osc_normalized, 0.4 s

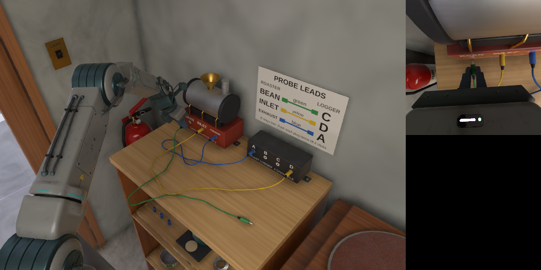R 718 309 899, 42 -4 -91, -7 -100 1, 11. Base. Camera 45 -415 1629, 57 53 -63, 64 -76 -5

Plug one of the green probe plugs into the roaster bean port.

[0.060, -0.003, 0.001, 0.000, 0.000, 0.000, 0.99, 0.000, 0.000, 0.000]
